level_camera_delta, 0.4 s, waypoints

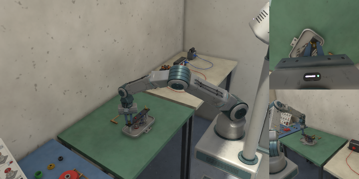R -99 868 1106, 0 100 0, -100 0 -5, 16. Base. Camera 970, -4 50 86, 100 7 0

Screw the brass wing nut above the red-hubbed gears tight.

R500499500500500500518 B500500500
